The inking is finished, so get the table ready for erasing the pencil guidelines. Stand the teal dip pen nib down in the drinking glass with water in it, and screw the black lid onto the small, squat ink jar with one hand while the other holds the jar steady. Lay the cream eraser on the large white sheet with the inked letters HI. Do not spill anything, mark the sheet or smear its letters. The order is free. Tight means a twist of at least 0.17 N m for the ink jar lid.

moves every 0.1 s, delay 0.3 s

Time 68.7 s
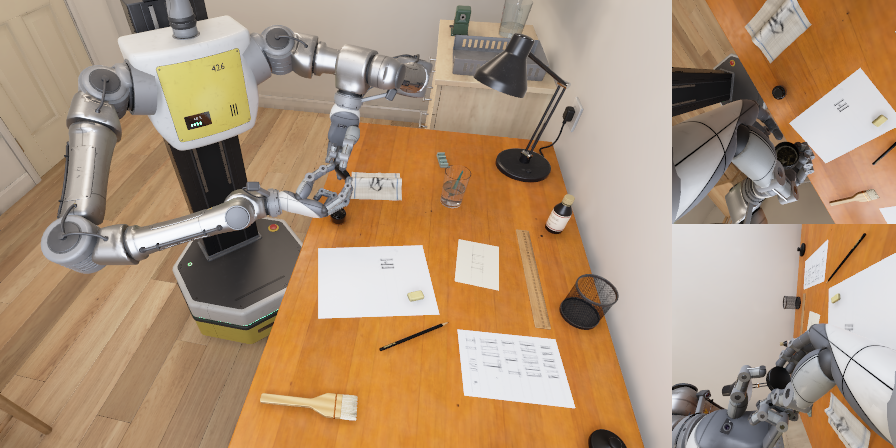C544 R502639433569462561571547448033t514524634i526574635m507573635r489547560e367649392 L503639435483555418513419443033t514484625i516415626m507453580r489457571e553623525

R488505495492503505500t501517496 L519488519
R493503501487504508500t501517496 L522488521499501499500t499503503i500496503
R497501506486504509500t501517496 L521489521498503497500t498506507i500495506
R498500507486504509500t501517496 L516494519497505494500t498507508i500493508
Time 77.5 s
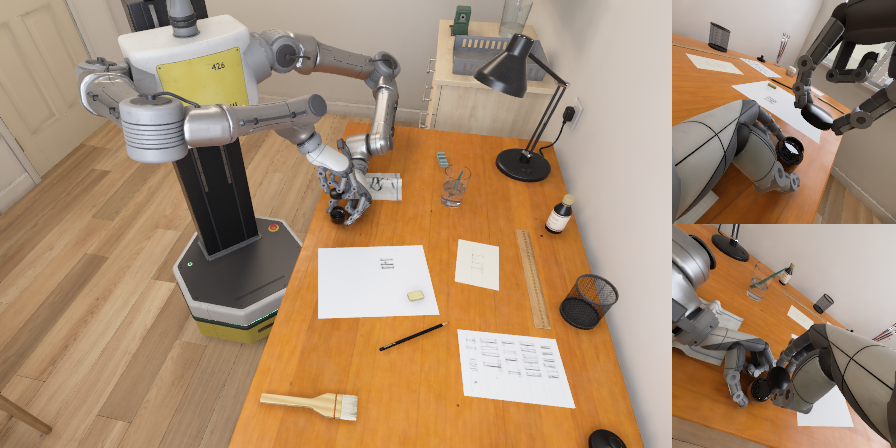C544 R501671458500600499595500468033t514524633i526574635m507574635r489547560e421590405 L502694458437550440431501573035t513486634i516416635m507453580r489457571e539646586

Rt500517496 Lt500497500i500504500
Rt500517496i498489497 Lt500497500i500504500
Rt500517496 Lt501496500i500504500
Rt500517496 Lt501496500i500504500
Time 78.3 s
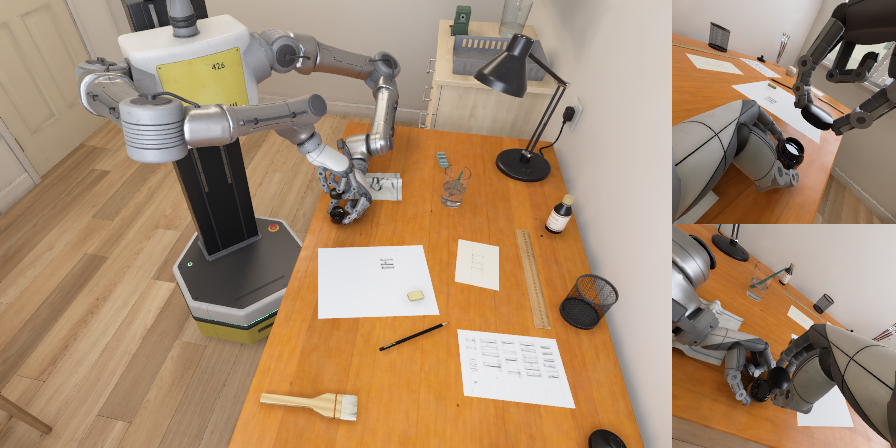C544 R501671458500600499595500468033t514524633i526574635m507574635r489547560e421590405 L502694458437550440431501573028t513482634i516423635m507453580r489457571e539646586

Rt500517496 Lt502468491r500500497
Rt500517496 Lt503468491i504532489m500500497r500500497
Rt500517496 Lt503469491m500500497r500500497
Rt500517496 Lt503469491m500500497r500499497
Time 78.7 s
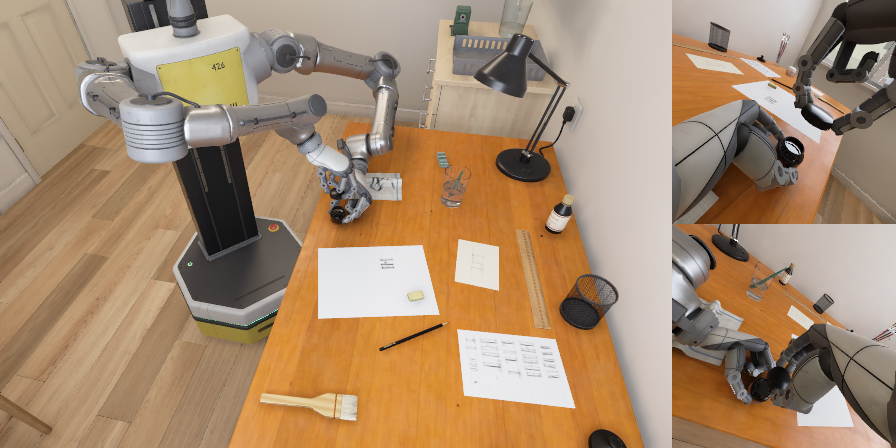C544 R501671458500600499595500468033t514524633i526574635m507574635r489547560e421590405 L502694458437550440431501573024t514479634i520424635m507453576r489457568e539646586

Rt500517496 Lt503468491m500500497r500499497
Rt500517496m501494498 Lt504469491m500500497r500499497
Rt500517496 Lt504471492i498529489m500500497r500499497
R498504500500500498500t500517496 Lt504479496i496522494m500500497r500499497
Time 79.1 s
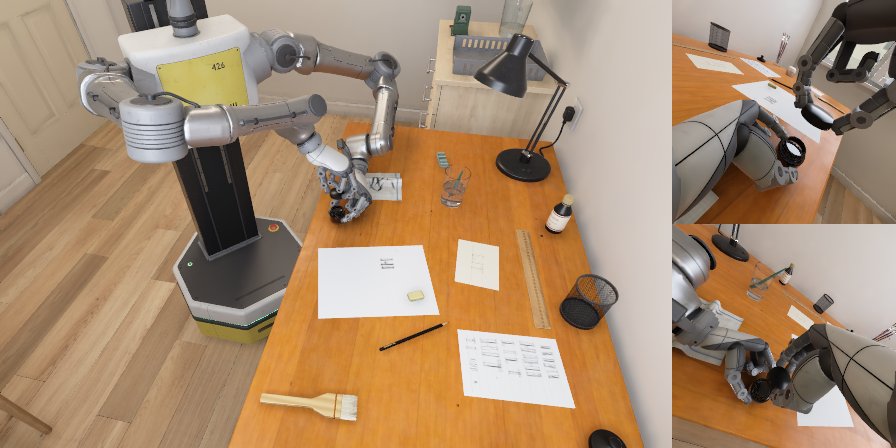C544 R501671458500600499595500468033t514524633i526574635m507574635r489547560e421590405 L502694458437550440431501573023t514479634i523425635m507453573r489456565e539646586

R497511500500500495500t500517496 Lt504486498i496515496m500500497r500499497
R495516500499500493500t500517496 Lt504486498m500499498r500499498
R495520500499500492500t500517496 Lt504486498i501515497r500499499
R496518501499499493500t500517496 Lt504485498m500498499
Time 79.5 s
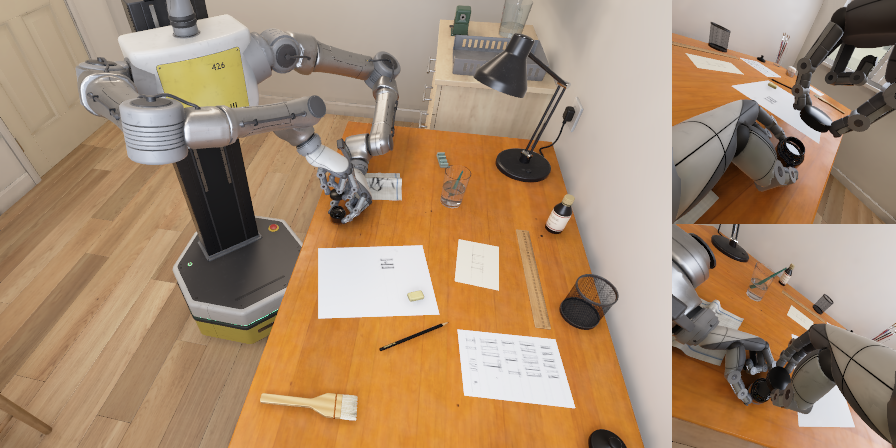C544 R501674458503600499595497468033t514524634i526574635m508574635r489547560e420592405 L502694458437550440431501573025t514480634i517424635m507453569r489455560e539646586

R496513501499500494500t500517496 Lt504485498
R497507501t500517496 Lt504485497
R498502501500500499500t500517496 Lt504485497
Rt500517496 Lt501483497i502517496
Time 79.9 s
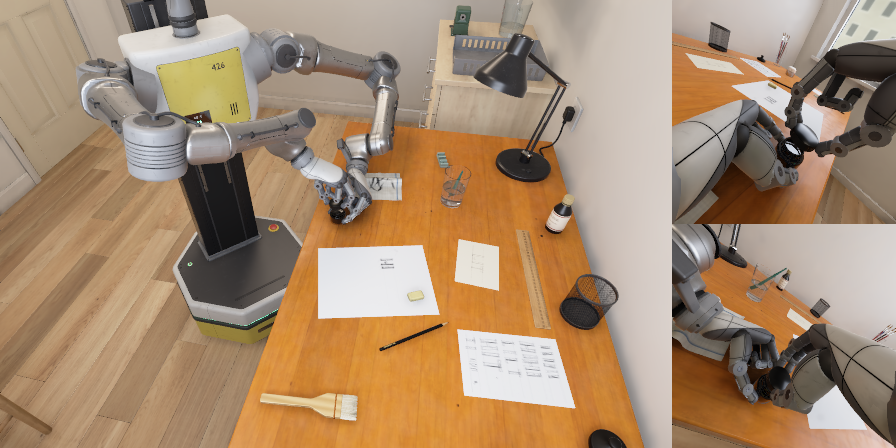C544 R500681457514599498594486469033t514524634i526574635m508574635r489547560e419600403 L502694458437550440431501573026t514480634i516424636m507451567r489454559e539646586

Rt500517496 Lt501483497
Rt500517496 Lt501483497
Rt500517496 Lt501483497r500500501
Rt500517496 Lt501483497
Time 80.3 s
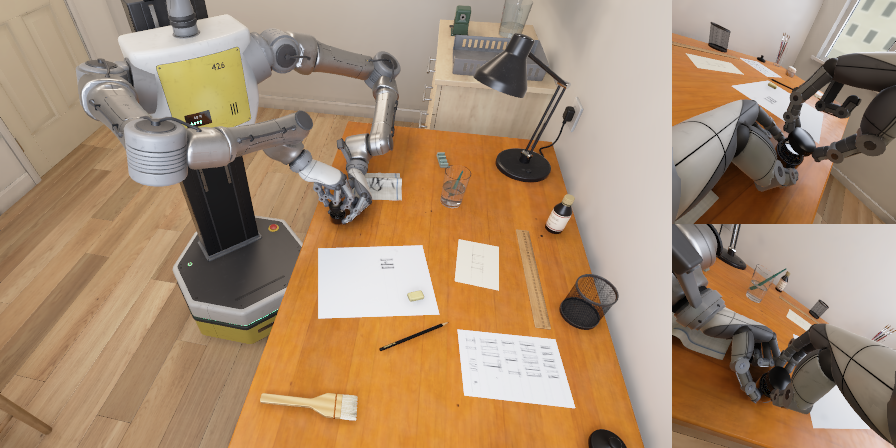C544 R500682458514599498594486469033t514524634i526574635m508574635r489547560e419600403 L502694458437550440431501573026t514480634i516424636m507451567r489454559e539646586

R499499499t500517496 Lt501483497
Rt500517496 Lt501483497
Rt500517496 Lt501483497
Rt500517496m499494498 Lt501483497
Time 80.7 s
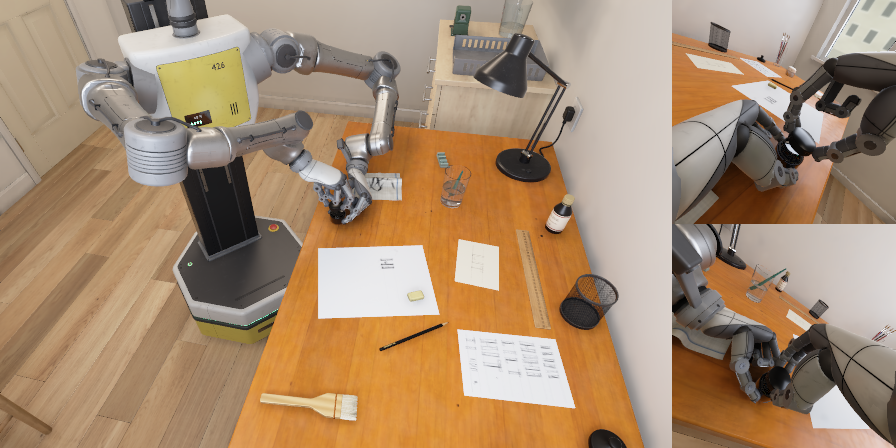C544 R500682457514599498594486469033t514524634i526574635m508574635r489547560e419600403 L502694458437550440431501573026t514480634i516424636m507451567r489454560e539646586

Rt500517496 Lt501483497
R499500501t500517496 Lt501483497
R499502501499500499500t500517496 Lt501483497
R499504501t500517496 Lt501483497
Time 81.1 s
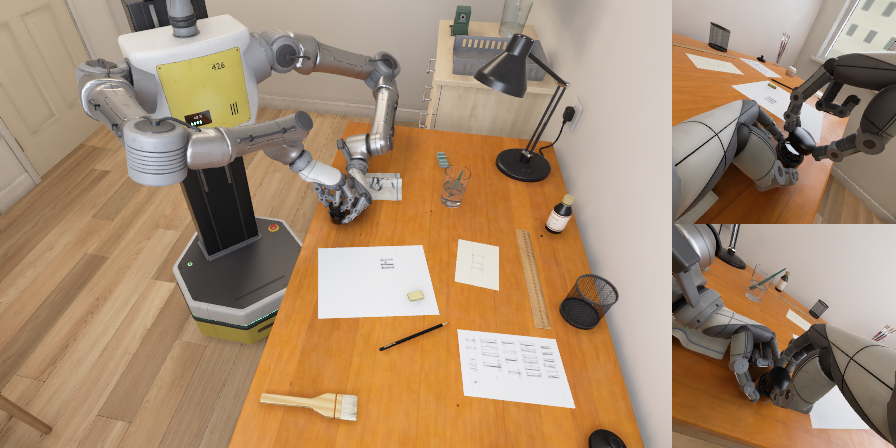C544 R500682457514599498594486469033t514524633i526574635m507574635r489547560e419600403 L502694458437550440431501573026t514480634i516424636m507451567r489454560e539646586

R499504501t500517496 Lt501483497
R499503500t500517496 Lt501483497
Rt500517496 Lt501483497
R500500500t500517496 Lt501483497
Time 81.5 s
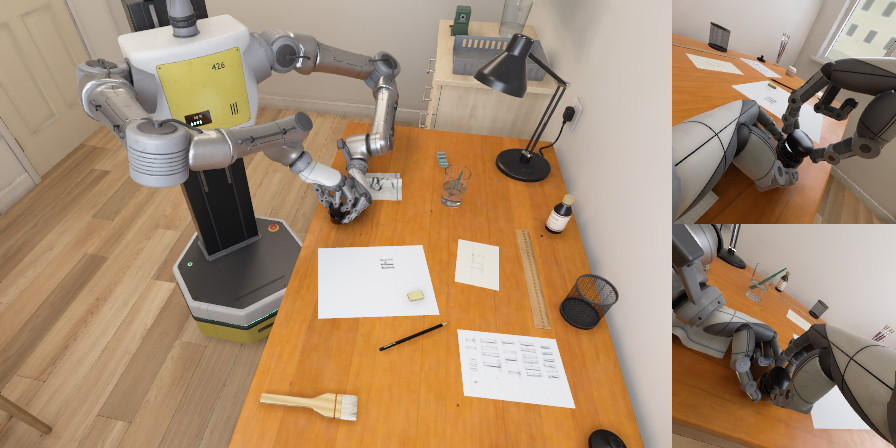C544 R500683458515599497594485469033t514524633i526574635m507574635r489547560e419601403 L502694458437550440431501573026t514480634i516424636m507451567r489454560e539646586

R501499501500500501500t500517496 Lt501483497
R501499501t500517496 Lt501483497
R502499500500500501500t500517496 Lt501483497
R501500500500500502500t500517496 Lt501483497
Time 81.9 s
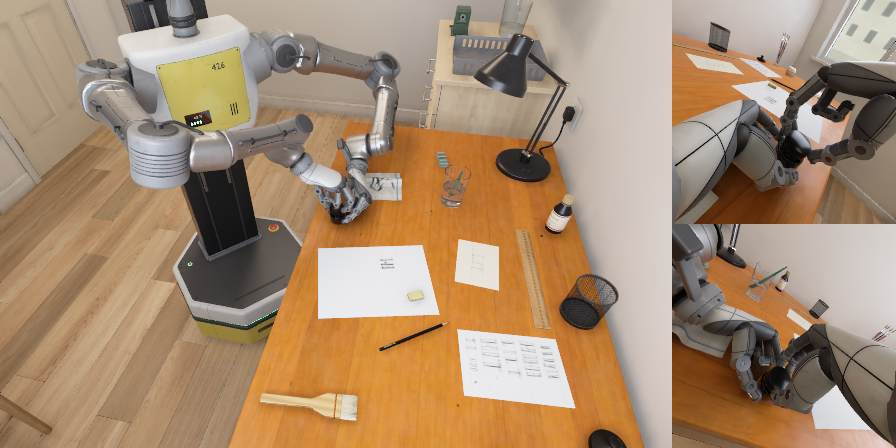C544 R500684457514599497594485469033t514524633i526574635m507574635r489547560e420602403 L502694458437550440431501573026t514480634i516424636m507451567r489454560e539646586

R501500500500500502500t500517496 Lt501483497
R501500500501500502500t500517496 Lt501483497
R500500500t500518497 Lt501482497i502518496
Rt500518497m500495499 Lt501483497i502517496
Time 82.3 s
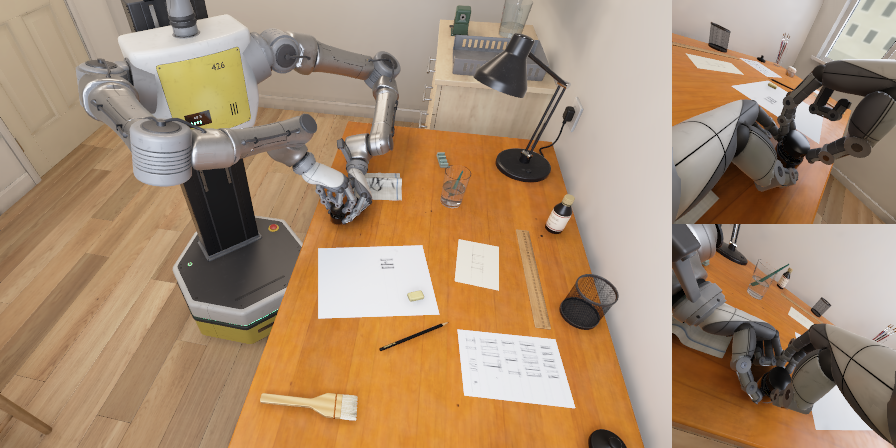C544 R501684457512599497594488469033t514524634i526573635m507573635r489547560e421601404 L502693458437550440431501573026t514480634i516424636m507451567r489454560e539646586

Rt500518496 Lt501483497
Rt500519496i498490498 Lt501483497
Rt500519496 Lt501483497
R499500500500503501500t500518496 Lt501483497
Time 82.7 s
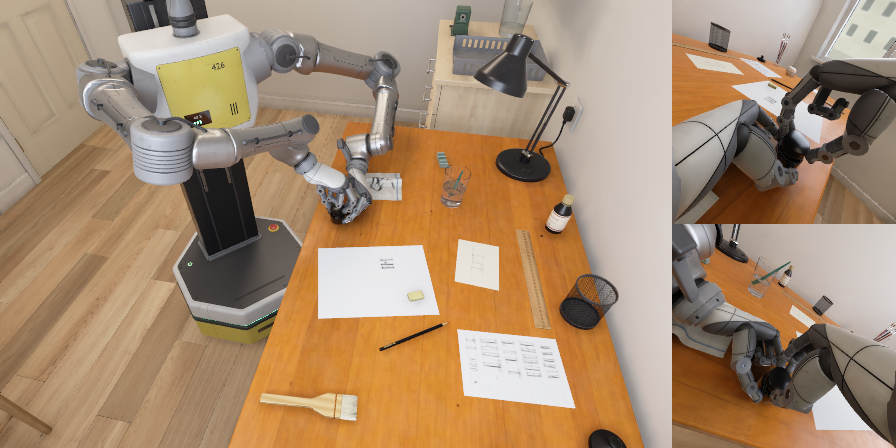C544 R501684458510599498594490469033t514523634i525573635m507573635r489547560e421601404 L502693458437550440431501573026t514480634i516424636m507451567r489454560e539646586

R499501500500505502500t500518496 Lt502482497i503518496
R500501500500505502500t500518495 Lt502482497
R499500500500504501500t500518496i499490497 Lt502481497i503519495
Rt500518496 Lt501483497i502517496
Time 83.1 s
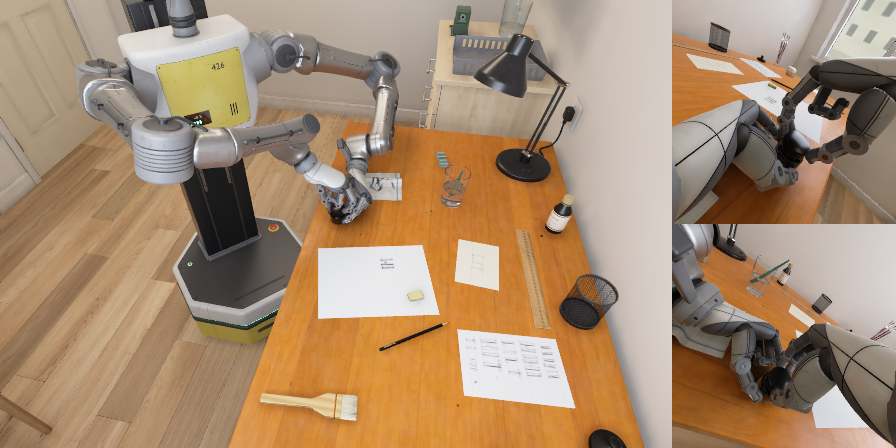C544 R501685457509600498593491465033t514524634i525573636m507573635r489547560e422601405 L502694458437550440431501573026t514480634i516424636m507451567r489454560e539646586

R499500501500501500500t500518496 Lt501483497
R499499501t500518496 Lt502483497
Rt500518496 Lt501483497
Rt500518496 Lt501483497
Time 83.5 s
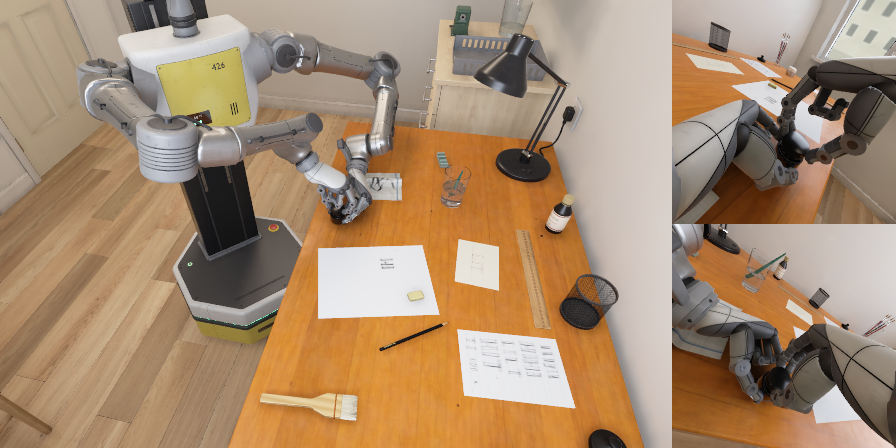C544 R501685457507600497592492462033t514524634i525573635m507573636r489547560e423601406 L502694458437550440431501573026t514480634i517424636m507451567r489454560e539646586

R499499500500499501500t500518496 Lt501483497
R499500500500497502500t500518496 Lt501483497
R500500500500497503500t500518496 Lt501483497
R500500500501498503500t500518496 Lt501483497
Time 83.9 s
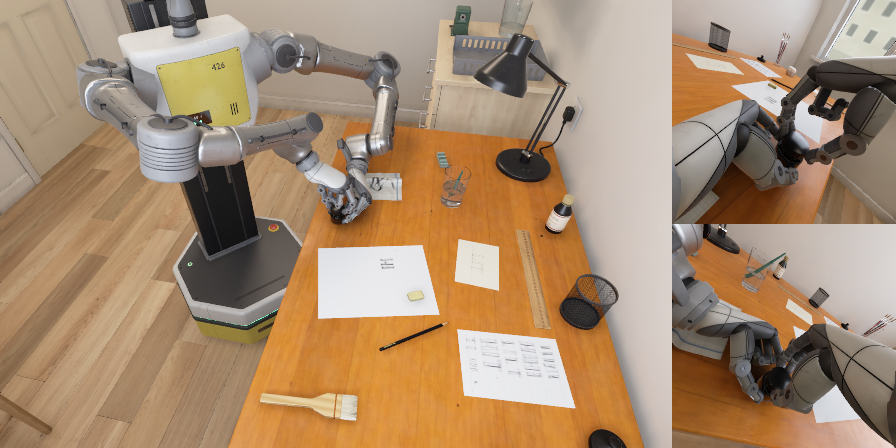C544 R501685457507600497592493462033t514524634i525573635m507573636r489547560e423601406 L502694458437550440431501573026t514480634i517424636m507451567r489454560e539646586

R499501501501499502500t500518496 Lt501483497
Rt500518496 Lt501483497
R498501500500499500500t500518496 Lt501483497
R498502500500497500500t499518496 Lt501483497
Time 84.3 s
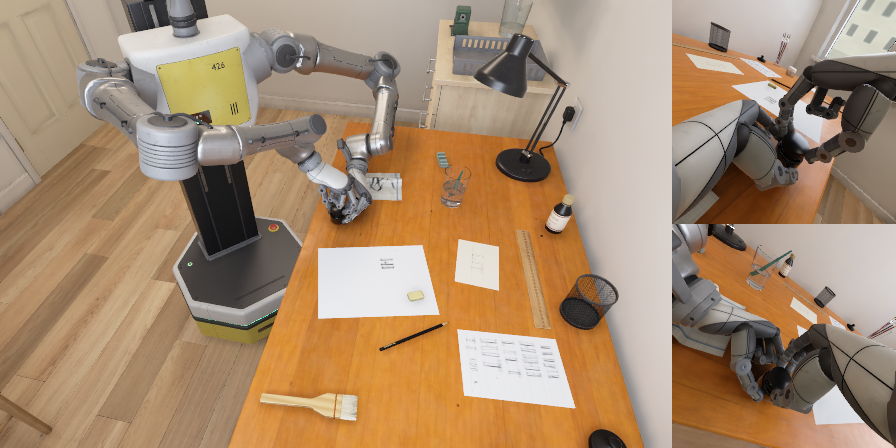C544 R501685457503600498594497465033t514524634i525573635m507573636r489547560e423600406 L502694458437550440431501573026t514480634i516424636m507451567r489454560e539646586

R498501501500494500500t499517496 Lt501483497
R498501501500492500500t499517496 Lt501483497
R498501501500492500500t499517496 Lt501483497
R498501500500493500500t499517496 Lt502480496i503520495
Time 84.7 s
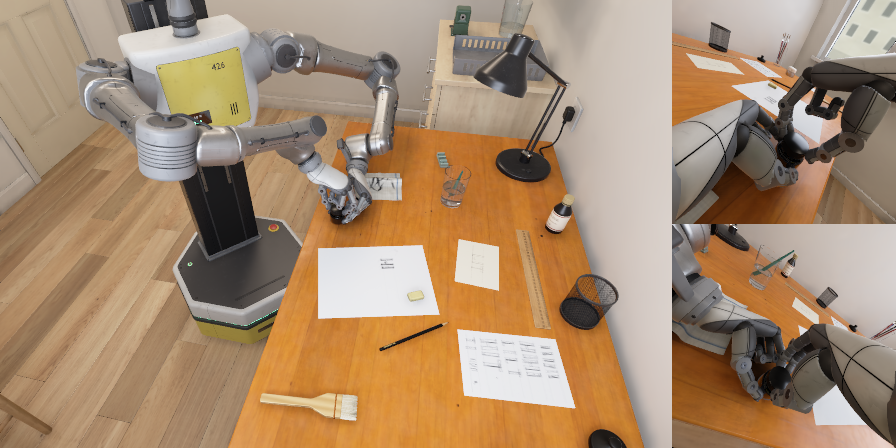C544 R501685457502600498595497469033t514524634i525574635m507573636r489547560e423600406 L502694458437550440431501572026t514480634i516424636m507451567r489454560e539646587

Rt499517496 L499499500500500500500t502476495i503524493
Rt499517496 Lt503473493i504527491
R499501501t499517496 Lt503469492i504530490
Rt499517496 Lt503466490i505532488
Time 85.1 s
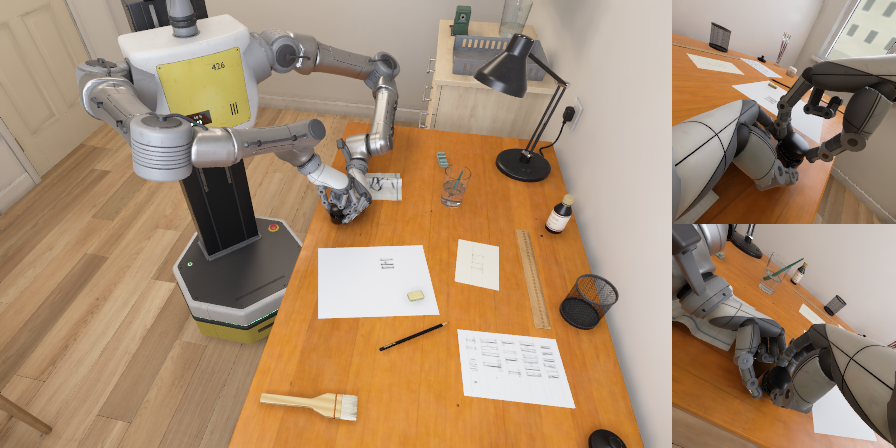C544 R501685457502600498597497477033t514525634i525574635m507573636r489547560e421599405 L502694458438550440431501572026t514480634i516424636m507451567r489454560e538647587

R498501500500501500500t499517496 Lt503464490i505533488
R498501500500505500500t499517496 Lt504464490
R499501501500509500500t499517496 Lt504464489i506534487
R498501501500509500500t499517496 Lt504463489
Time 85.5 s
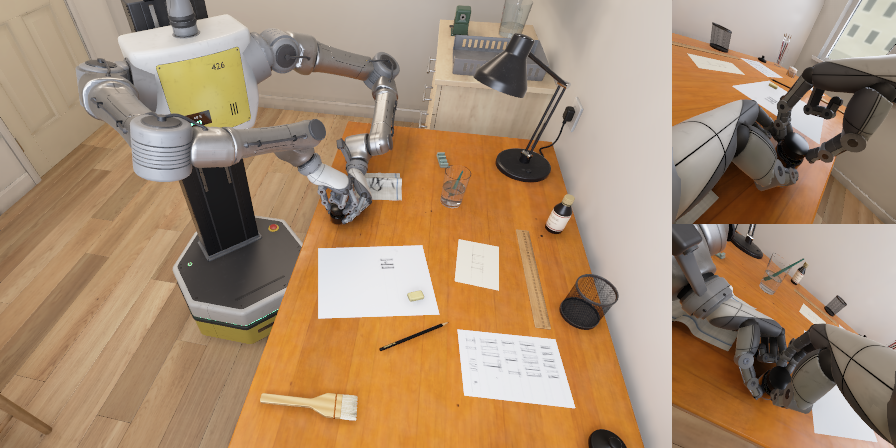C544 R501685457502600499597497476033t514525634i525574635m507573636r489547560e421600405 L502694458438550440431501572026t514480634i515425635m507451567r489454560e538647587

R498501500500509500500t499517496 Lt504463489
R499501500500509500500t499517496 Lt504464489
R499502500499509500500t498517496 Lt503464489
R499501500499510500500t498517496 Lt504464489
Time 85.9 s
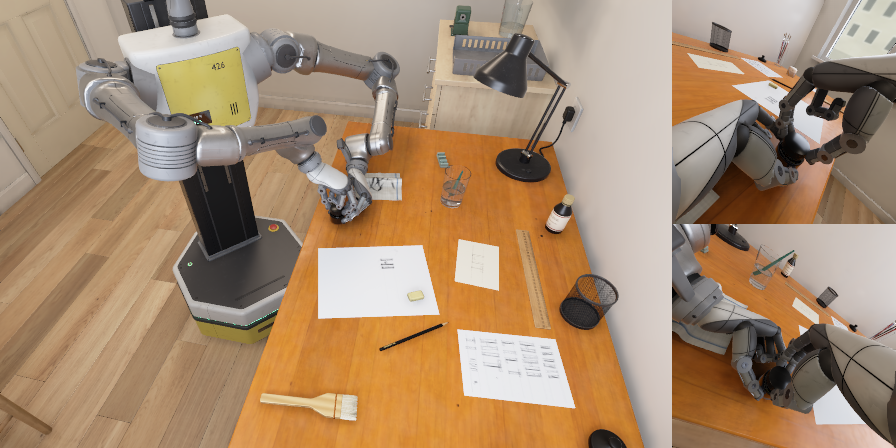C544 R501685458502600499593497463033t514524634i525574635m507573635r489547560e423600406 L502694458438550440431500572025t514479634i521425636m507451567r489454560e538647587

R499500500500512500500t498517496 Lt504465489
R498500500500513500500t498517496 Lt504465489
R498500500500512500500t498517496 Lt504465489
Rt498517496 Lt504465489
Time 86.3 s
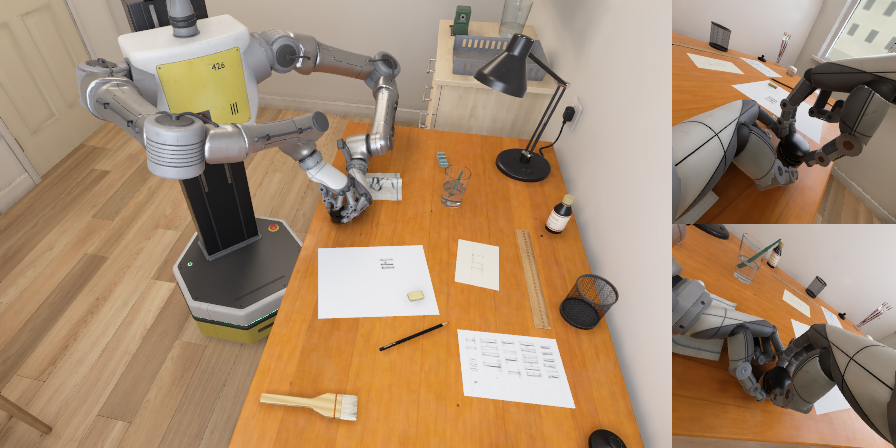C544 R501685458502600498586497449033t514524634i526574635m507573635r489547560e427601409 L502694458437550440431500572024t514479634i522425636m507451567r489454560e539646586

Rt498517496m500494498 Lt504465489
Rt498517496 Lt504465489
Rt498517496 Lt504465489
R499500500500503500500t498517496 Lt504465489
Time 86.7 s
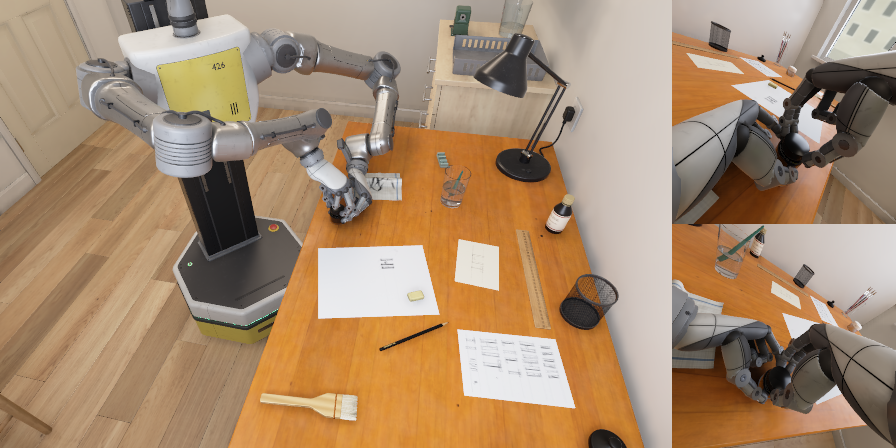C544 R501685458502600498580497441033t514524634i526574635m507573635r489547560e428602411 L502694458437550440431500572024t514479634i522425636m507451567r489454560e539646586

R499500500500509500500t498517496 Lt504465489
R499500500500515500500t498517496 Lt504465489
R498500501500518500500t498517496 Lt504465489
R498500501500515500500t498517496 Lt504465489
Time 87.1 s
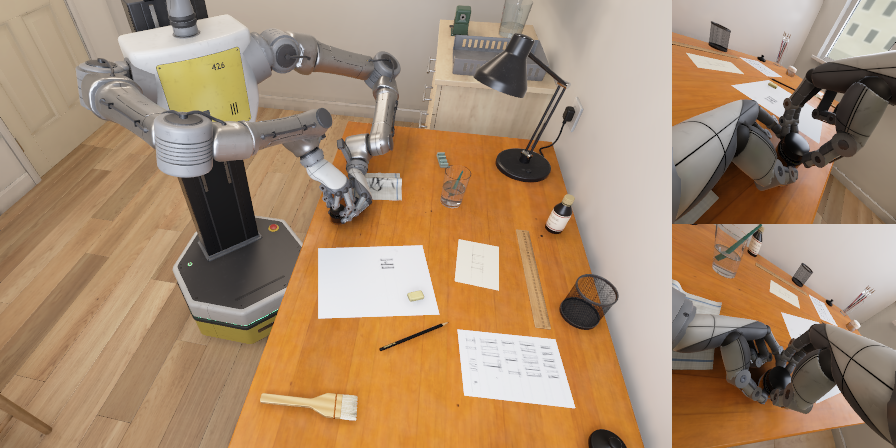C544 R501685457502600498577497436033t514524634i526574635m507573635r489547560e429602412 L502694458437550440431500572024t514479634i522425636m507451567r489454560e539646586

R499500500500508500500t498517496 Lt504465489
Rt498517496 Lt504465489
R498500500t498517496 Lt504465489
Rt498517496 Lt504465489
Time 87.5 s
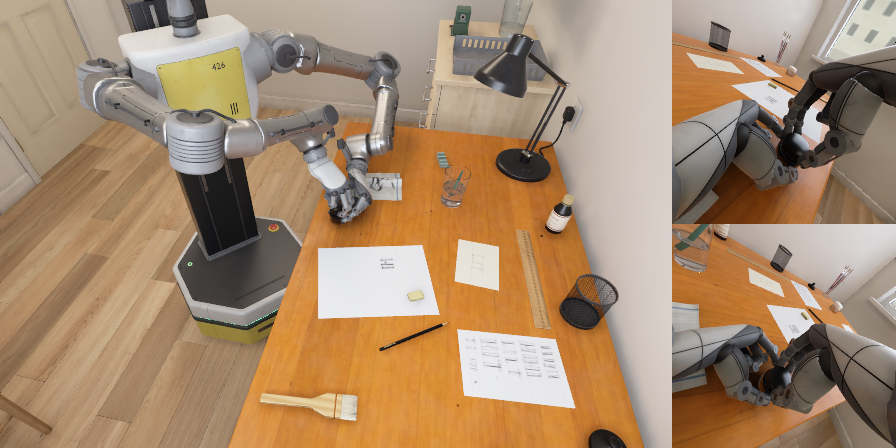C544 R501685458501600498563497422033t514524634i526573635m507573635r489547560e433604415 L502694458437550440431500572024t514479634i522425636m507451567r489454560e539646586

R499500500500502501500t498517496 Lt504465489
R499501500502505501500t498517496 Lt504465489
R499501500502512500500t498517496 Lt504465489
R498501500502522500500t498517496 Lt504465489
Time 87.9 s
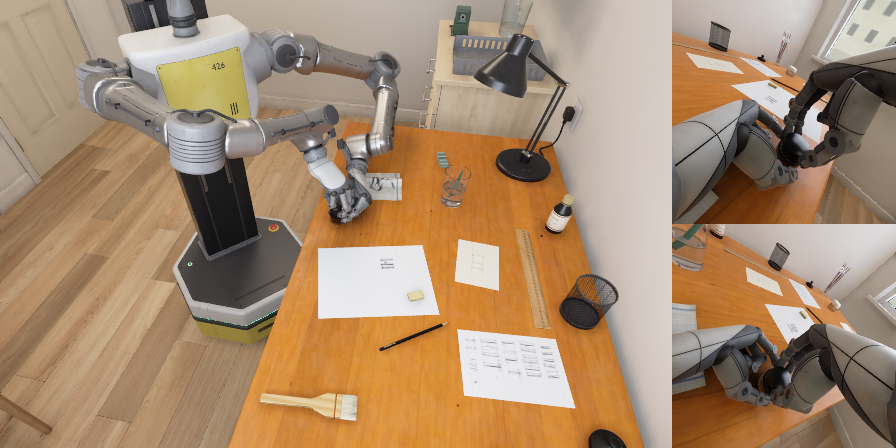C544 R501685457501600497561497421033t514524634i526573635m507573635r489547560e433604416 L502694458437550440431500572024t514479634i522425636m507451567r489454560e539646586

R499500501501530500500t498518496 Lt504465489
R499500501500533501500t498518496 Lt504465489
R499501501500528501500t498518496 Lt504465489
R498501501500515500500t498518496 Lt504465489
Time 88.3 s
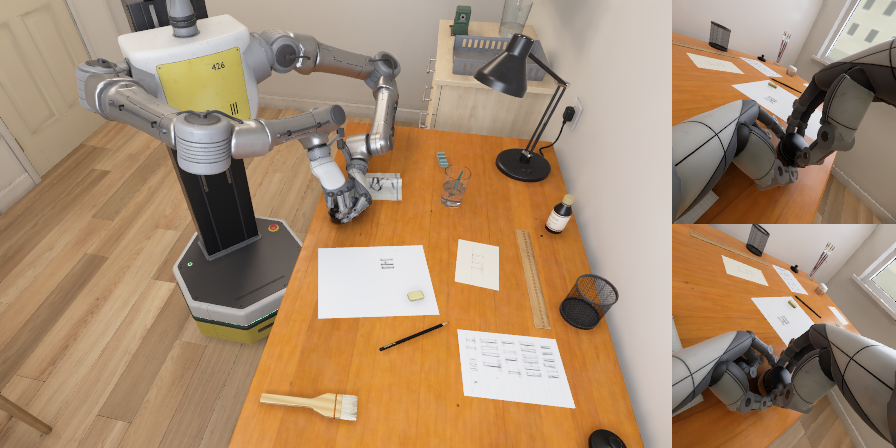C544 R501686457501600500535499406033t514524634i526573635m507573635r489547560e437607420 L502694458437550440431500572024t514479634i522425636m507451567r489454560e539646586

R498500501t498518496 Lt504465489
Rt498518496 Lt504465489
Rt498518496 Lt504465489
Rt499511498i499494499m500497499 Lt504465489
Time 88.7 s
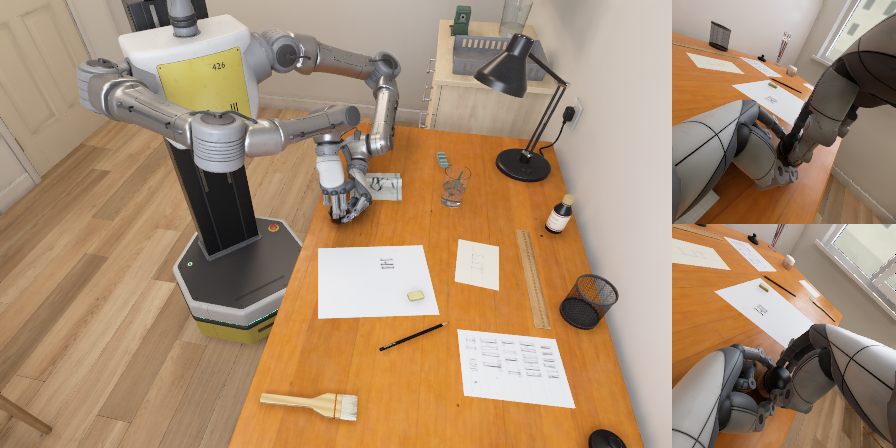C544 R500686457500600499510499401033t514524634i526573635m507573635r489547560e440610425 L502694458437550440431500572024t514479634i522425636m507451567r489454560e539646586

Rt500502500i500499500m500499500 Lt504465489
Rt500499500i500501500m500501500 Lt504465489
Lt504465489
Rt500499500i500501500m500501500 Lt504465489
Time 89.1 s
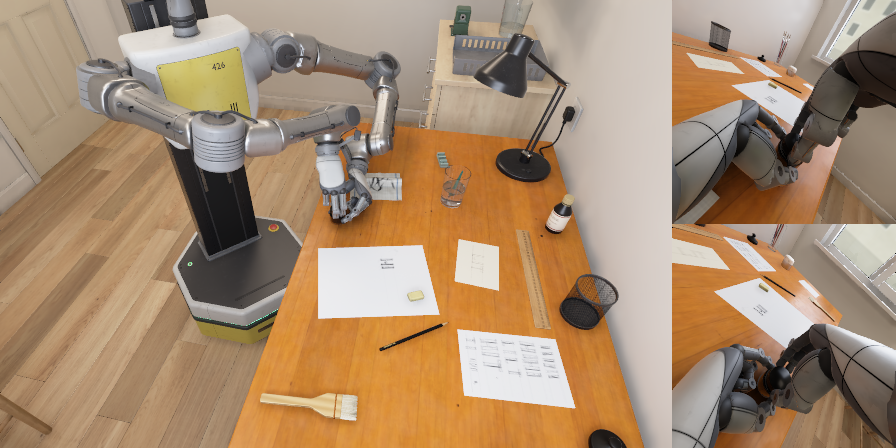C544 R501686457500600499510499401034t514523634i526573635m507573635r489547560e440610425 L502694458437550440431500572024t514479634i522425636m507451567r489454560e539646586

Ri500501500m500501500 Lt503471492i499530490
Rt499496500i500504500m500504500 Lt502479496i497521494m500500499r500499499
Rt499495500i500508500m500509500r500498504 Lt502483497i497518495
Rt500497500i499509500m500509500r500499505 Lt501483497
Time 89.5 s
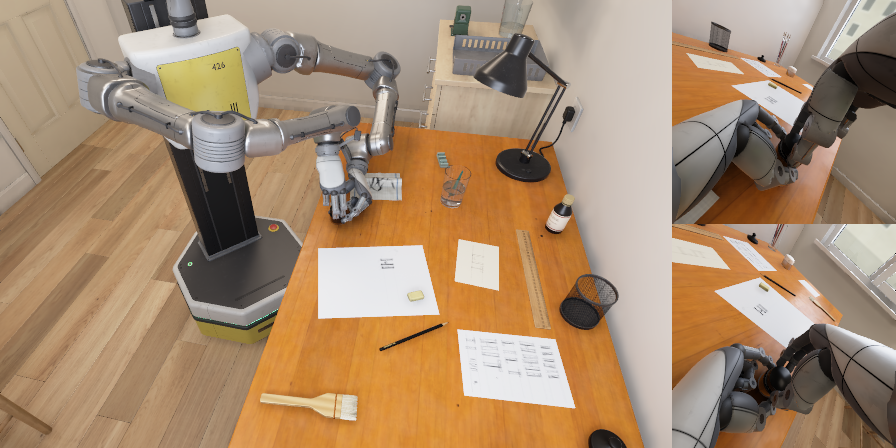C544 R501686457500600499510499401038t514521634i526575635m507575635r489547560e440610425 L502694458437550440431501572024t514479634i522425636m507451567r489454560e539646586

Ri500504500m500505500r500499506 Lt502482496m500500501
Rm500501500r500499506 Lt501481496
Rm500499500 Lt501481496r500501501
R499498500500497500500i500499500r500498504 Lt500482497
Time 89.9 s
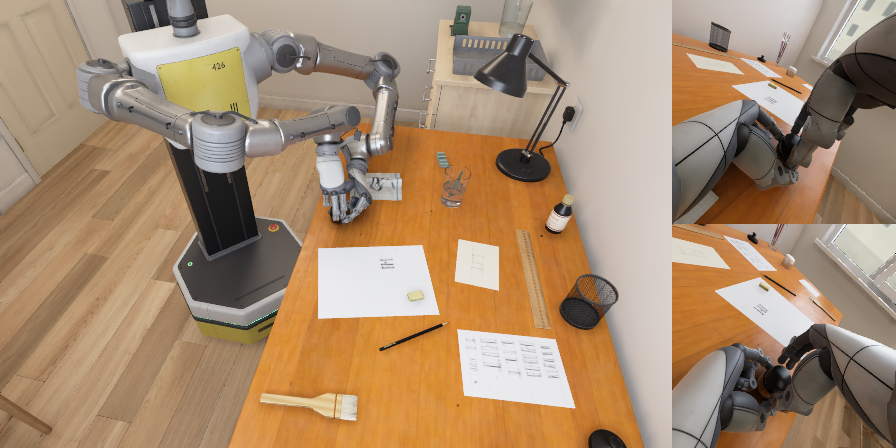C544 R501686458500600499510499401049t513519634i525584635m507584635r489546564e440610425 L502694458437550440431501572026t514480634i517424636m507451566r489453559e539647586

R499495500500490500500m500499500 Lt500482496
R499493501500480500500 Lt500482496
R498495500500468500500t500501500r500500501 Lt499482496
R498498500500459500500 Lt499482496
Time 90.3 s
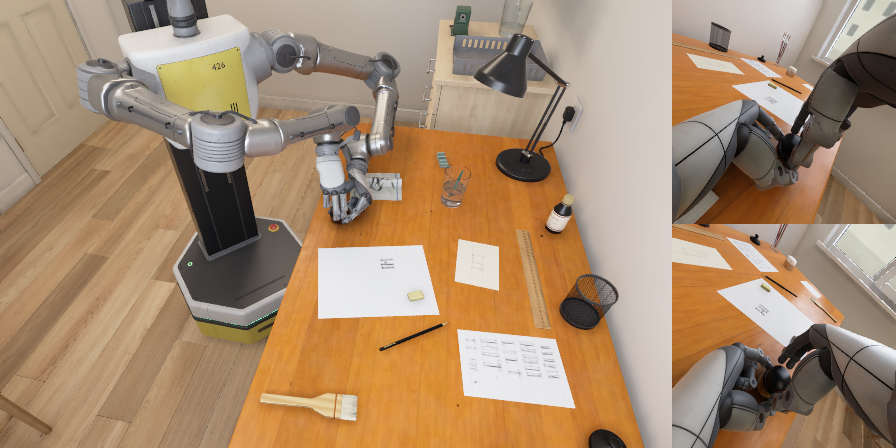C544 R501685458500600499517499402049t513518634i526583635m507583635r489543571e440608424 L502694458437550440431501572026t514480634i517424636m507451568r489454560e539647586

R499499500500455500500 L498499500t498482496
R499499500500455500500 Lt498482496i502519495
R498499500501455500500 Lt498482496
R498499500501455500500 Lt497482496
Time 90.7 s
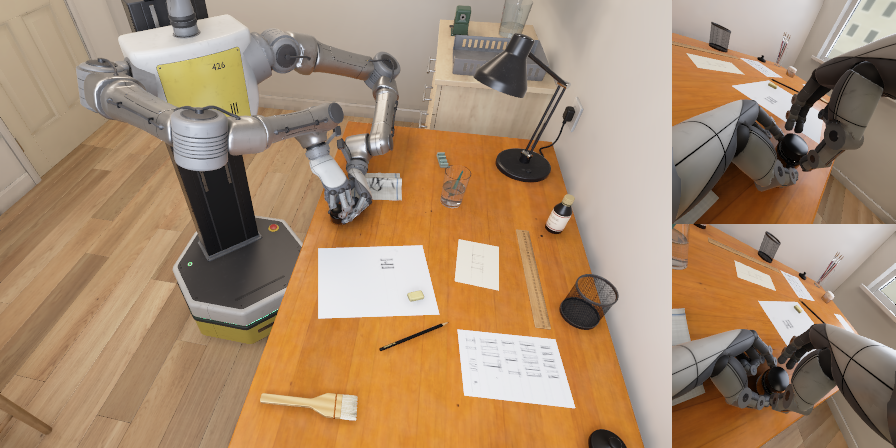C544 R501684458500600499568499427048t513519634i526583635m507583635r489543571e432601414 L502694458437550440431501572026t514480634i517424636m507451568r489454560e538647586

R498499499501455499500 Lt497481496
R499500500501459499500 Lt496481496
R499502499501470499500 Lt496481496
R500503499501482500500 Lt496482496
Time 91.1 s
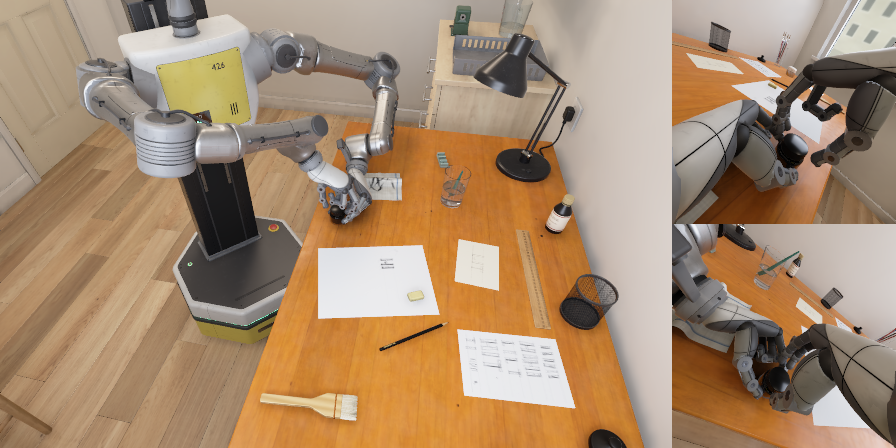C544 R500684458499600499598500479048t513519634i526583635m507583635r489543571e423598406 L502694458437550440431501572026t514480634i517424636m507451568r489454560e538647587

R500502500501492500500 Lt495480496i502520495
Lt496477495i503524493
Lt496473494i504527492
Rt500503500i500497500m500498500 Lt496470492i504530490
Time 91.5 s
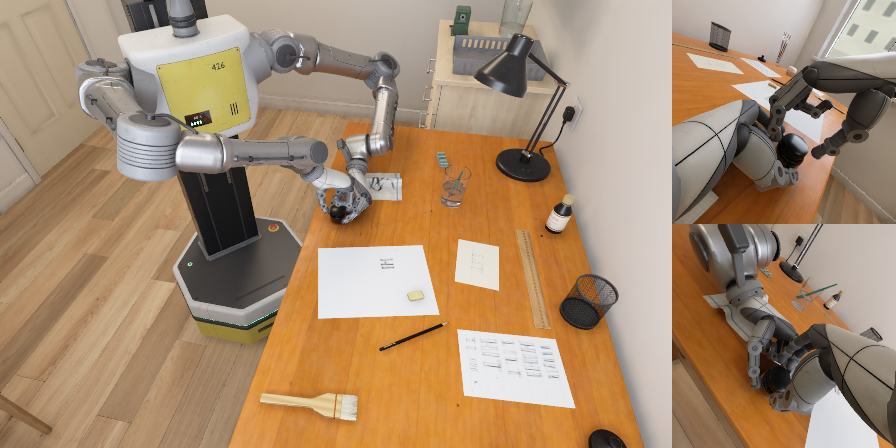C544 R501685458500600499598500519047t513519634i526583635m507581635r489543571e417597402 L502694458437550440431500572026t514480634i517424636m507451568r489454560e538647587

Rt501505500i500495500m500496500 Lt496467491i503532488
Rm500496500 Lt497463489i503534486
Rt501504500i500495500m500496500 Lt496465490i505533487
Rt501504500i500495500m500496500 Lt494473493i505526492r500499499
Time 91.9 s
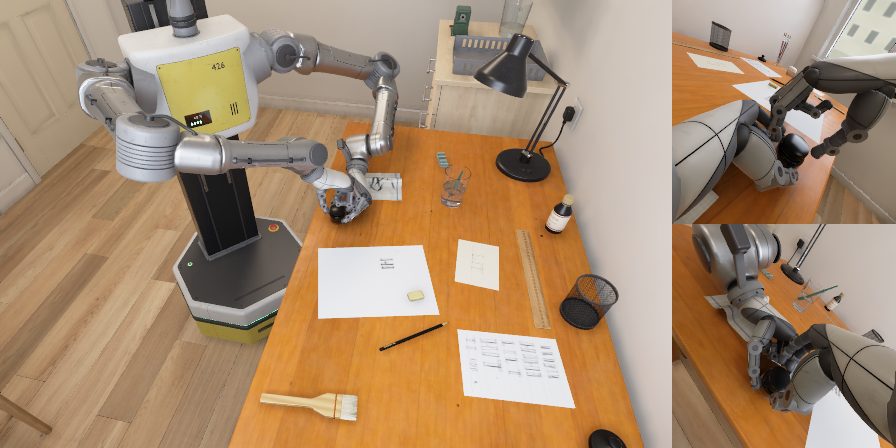C544 R501685458501600500598499519043t514521634i526580635m506579635r489543571e417597401 L502694458437550440431500572026t514480634i517425636m507451568r489454560e538647587

Rt500499500i500495500m500496500 Lt495481496i504517496m500500499
Rt500501500i500499500m500499500 Lt495480496
Rt501509498i499498499m500498499r500500499 Lt495479496i502519495
Rt501517497i499495499m500496499r500500497 Lt495476494i502522493m500500501
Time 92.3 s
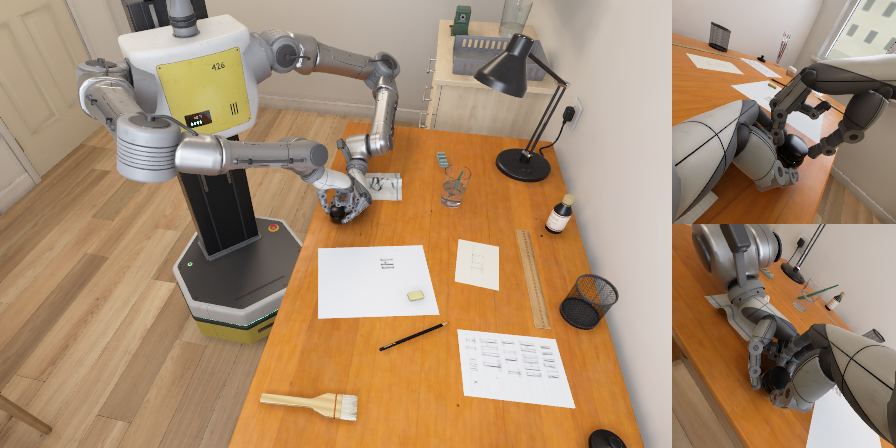C544 R501686458500600500598500518036t514523634i526575636m506576635r489543571e417597401 L502694458437550440431501572026t513481634i517425636m507451567r489453560e538647587

Rt502519496i499493499m500493498 Lt495472493i502526492r500501501
R498500500500501500500t501517496i499492498r500500497 Lt494478495i502520494r500501500
R499500500500504500500t501517496i499490498m500491497r500500497 Lt495481496i502518495
R499501501500513500500t501516496r500500497 Lt494481496
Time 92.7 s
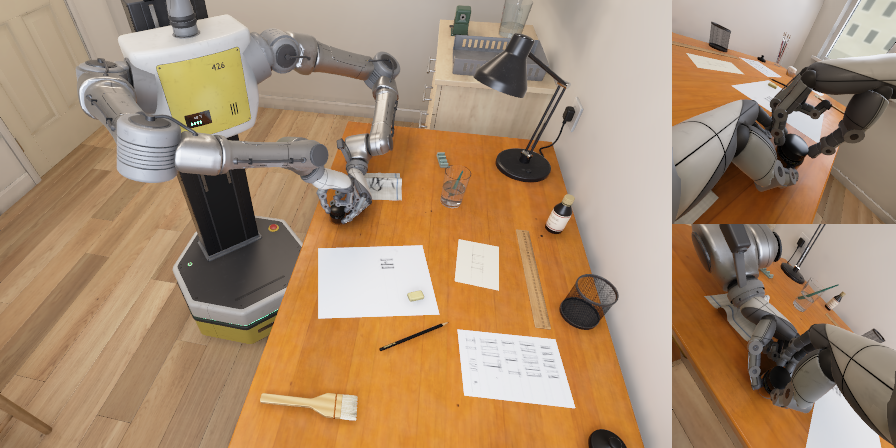C544 R501686458500600500598500518034t514525634i525575636m506576635r489544569e417597401 L502694458437550440431500572026t514480634i517425636m507451568r489453560e538647587

R498501501500527500500t501517496r500500497 Lt494481496
R499500501500537500500t501517496i499491498r500501497 Lt495481496
R499500501500541499500t501517496r500501497 Lt495480496
R499500501499542499500t501517496r500501497 Lt495481496
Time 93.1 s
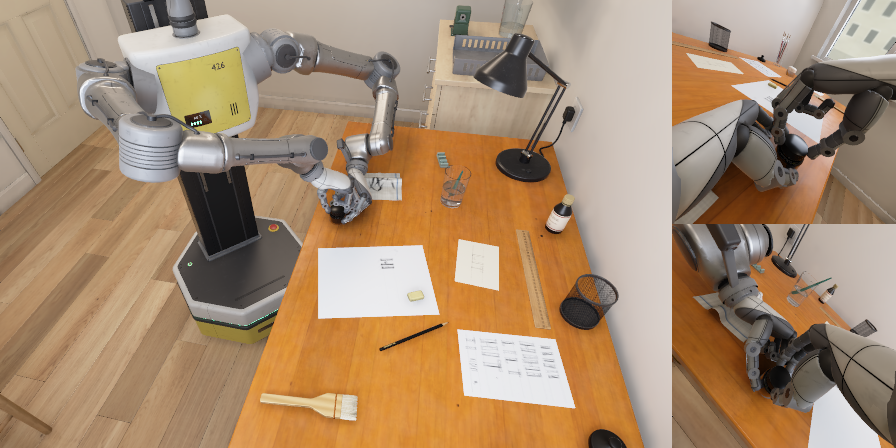C544 R500686457500600500600500497033t514525634i526575636m507575635r489544566e419598403 L502694458437550440431500572026t513481634i517425636m507451568r489454560e539646586

R499500501499543500500t501517496r500501497 Lt495481496
R499500501499543500500t501517496 Lt495481496
R499500501499542500500t501517496r500501499 Lt495481496
R499500501500542500500t501517496r500501499 Lt495481496
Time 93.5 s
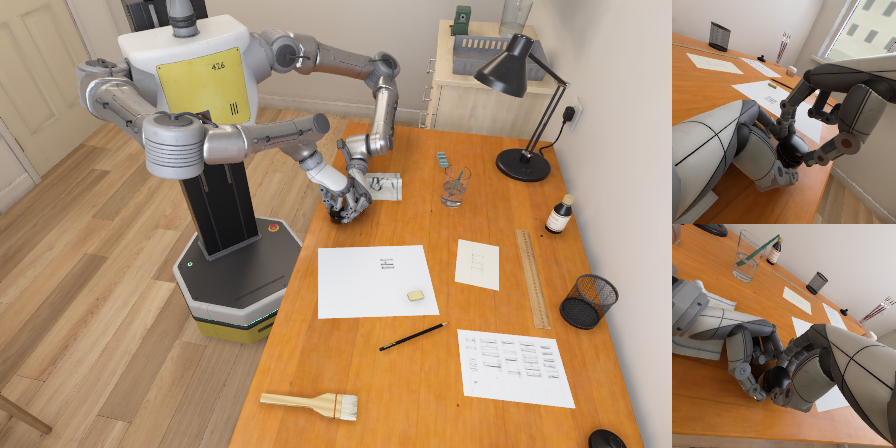C544 R500686458500600501579500438033t514525634i526575636m507575635r489545562e428602411 L502694458437550440431501572026t513481634i517425636m507451568r489454560e539646586

R499500500500542500500t501517496 Lt495481496
R499500500499535501500t501517496 Lt495481496
R499500501499519501500t501517496e511504515 Lt495481496
Rt501517496 Lt495481496
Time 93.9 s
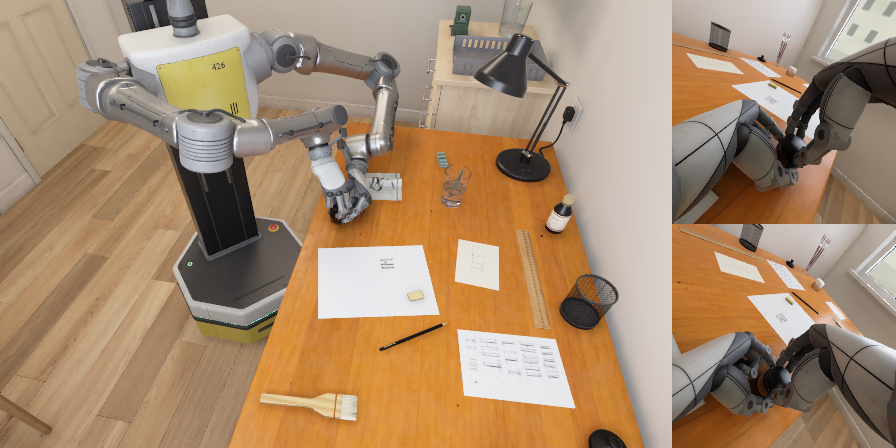C544 R501686458501600501527500404033t514525634i526575635m507575635r489546560e438607422 L502694458437550440431501572026t514480634i517425636m507451568r489454560e539647586

Rt501517496 Lt495481496
Rt501517496 Lt495481496
Rt500510498i499495499m500495499 Lt495481496
Rt500502500i500499500m500499500 Lt495481496
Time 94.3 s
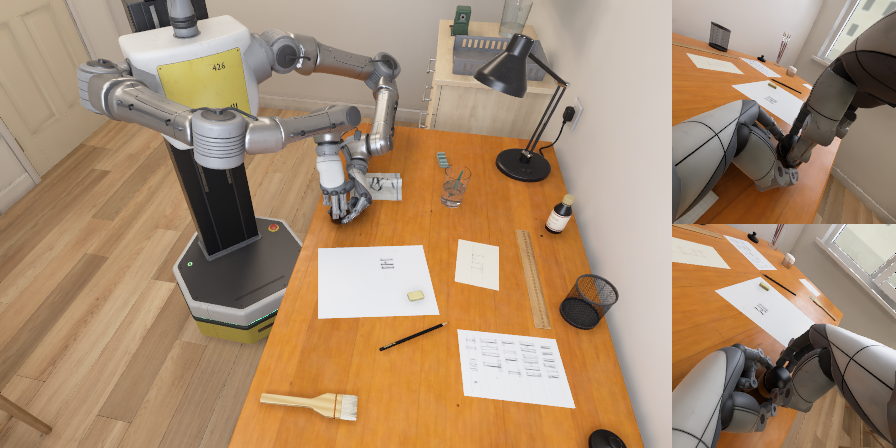C544 R501686458500600500510500401033t514525634i526575635m507575635r489546560e441608425 L502694458437550440431501572026t514480634i517425636m507451568r489454560e539647586

Rt500499500i500501500m500501500 Lt495481496
Lt495481496
Rt500499500i500501500m500501500 Lt495481496
Ri500501500m500501500 Lt495481496
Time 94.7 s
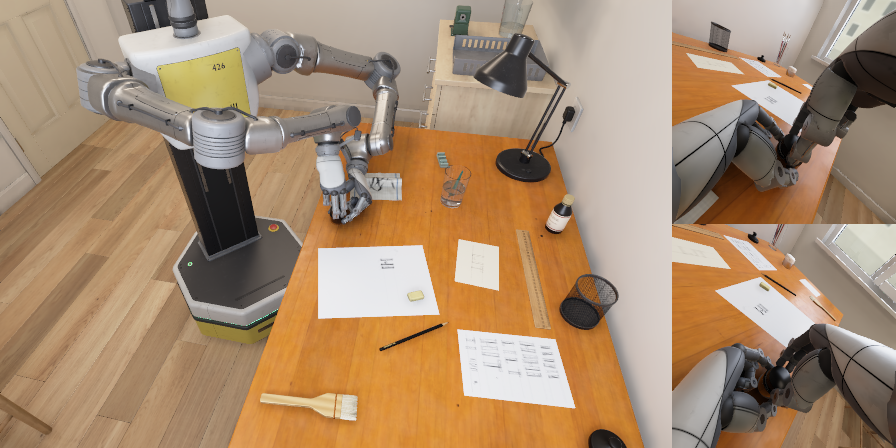C544 R501686458500600500510500401036t514524634i526575636m507576635r489546560e441608425 L502694458437550440431501572026t514480634i517425636m507451568r489454560e539647586

Rt499496500i500504500m500504500 Lt495481496
Rt499494500i500507500m500507500r500498504 Lt495481496
Rt499496500i500505500m500505500r500499506 Lt495481496
Rt500499500r500499506 Lt495481496
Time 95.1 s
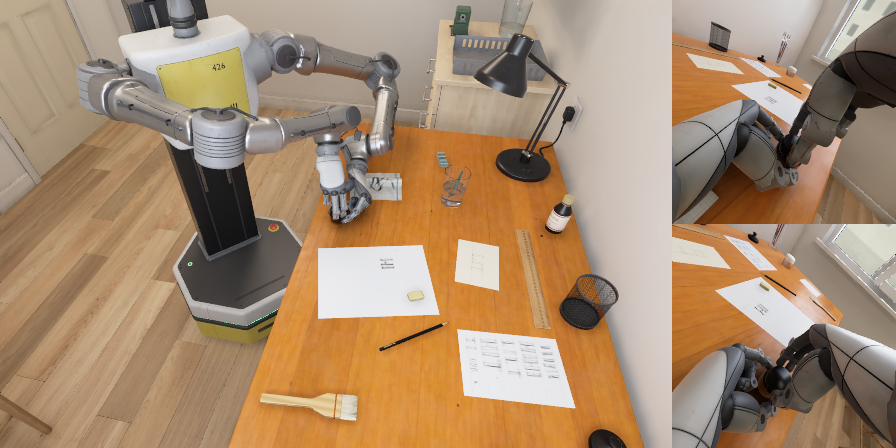C544 R501686458500600500510500401039t514522634i526577636m507578635r489546560e441608425 L502694458437550440431501572026t513480634i517425636m507451568r489454560e539647586

Ri499500500r500499506 Lt495481496
Rr500499505 Lt495481496
R499498500500497500500r500499504 Lt495481496
R499495500500490500500 Lt495481496
